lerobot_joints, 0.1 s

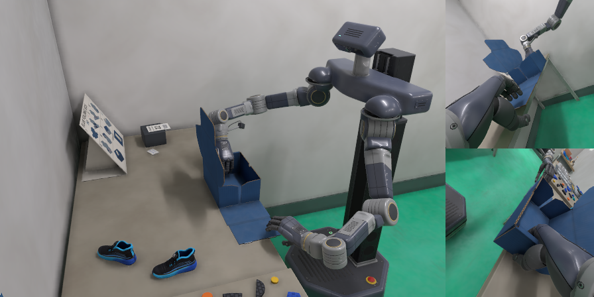R joints 31 75 -77 65 96 -77 -63, 558 -112 2, 6 -11 -99, -2 99 -11, 3, tips 16 37 124, 24 55 125, 4 56 125, -13 55 121, -27 54 109. L joints 61 47 -41 52 106 -98 -91, 502 332 -8, 24 -60 -76, -28 71 -64, 47, tips 15 -16 124, 21 -78 125, 4 -78 125, -12 -78 122, -28 -80 109. Torso joints 471. Base. Camera 943 1203 816, -24 -86 -46, -96 28 -2
{"right_j1.pos": 30.8, "right_j2.pos": 74.7, "right_j3.pos": -76.6, "right_j4.pos": 64.9, "right_j5.pos": 96.0, "right_j6.pos": -77.4, "right_j7.pos": -63.0, "right_grip.pos": 3, "right_thumb_x.pos": 16.2, "right_thumb_y.pos": 37.5, "right_thumb_z.pos": 124.2, "right_index_x.pos": 23.9, "right_index_y.pos": 55.4, "right_index_z.pos": 124.5, "right_middle_x.pos": 3.6, "right_middle_y.pos": 55.7, "right_middle_z.pos": 124.6, "right_ring_x.pos": -12.5, "right_ring_y.pos": 55.4, "right_ring_z.pos": 121.0, "right_little_x.pos": -27.2, "right_little_y.pos": 53.7, "right_little_z.pos": 109.4, "left_j1.pos": 61.3, "left_j2.pos": 47.2, "left_j3.pos": -41.4, "left_j4.pos": 51.9, "left_j5.pos": 106.0, "left_j6.pos": -98.3, "left_j7.pos": -91.1, "left_grip.pos": 49, "left_thumb_x.pos": 15.4, "left_thumb_y.pos": -16.2, "left_thumb_z.pos": 124.1, "left_index_x.pos": 20.8, "left_index_y.pos": -77.9, "left_index_z.pos": 125.2, "left_middle_x.pos": 3.9, "left_middle_y.pos": -77.5, "left_middle_z.pos": 125.1, "left_ring_x.pos": -12.4, "left_ring_y.pos": -78.3, "left_ring_z.pos": 121.5, "left_little_x.pos": -27.6, "left_little_y.pos": -80.4, "left_little_z.pos": 109.4, "t1.pos": 470.9, "forward.pos": 0.0, "left.pos": 0.0, "turn_left.pos": 0.0}

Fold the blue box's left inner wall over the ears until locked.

{"right_j1.pos": 30.7, "right_j2.pos": 74.4, "right_j3.pos": -77.2, "right_j4.pos": 64.3, "right_j5.pos": 95.4, "right_j6.pos": -77.2, "right_j7.pos": -62.9, "right_grip.pos": 0, "right_thumb_x.pos": 20.3, "right_thumb_y.pos": 74.9, "right_thumb_z.pos": 103.5, "right_index_x.pos": 19.3, "right_index_y.pos": 36.3, "right_index_z.pos": 115.2, "right_middle_x.pos": 4.4, "right_middle_y.pos": 47.2, "right_middle_z.pos": 121.2, "right_ring_x.pos": -12.2, "right_ring_y.pos": 52.2, "right_ring_z.pos": 120.0, "right_little_x.pos": -26.5, "right_little_y.pos": 53.6, "right_little_z.pos": 108.8, "left_j1.pos": 59.9, "left_j2.pos": 47.0, "left_j3.pos": -41.3, "left_j4.pos": 52.0, "left_j5.pos": 106.0, "left_j6.pos": -97.4, "left_j7.pos": -90.9, "left_grip.pos": 34, "left_thumb_x.pos": 15.4, "left_thumb_y.pos": -24.9, "left_thumb_z.pos": 123.6, "left_index_x.pos": 20.9, "left_index_y.pos": -72.0, "left_index_z.pos": 125.2, "left_middle_x.pos": 3.9, "left_middle_y.pos": -72.1, "left_middle_z.pos": 125.1, "left_ring_x.pos": -12.4, "left_ring_y.pos": -71.6, "left_ring_z.pos": 121.5, "left_little_x.pos": -27.6, "left_little_y.pos": -73.7, "left_little_z.pos": 109.4, "t1.pos": 470.5, "forward.pos": 0.0, "left.pos": 0.1, "turn_left.pos": 0.0}
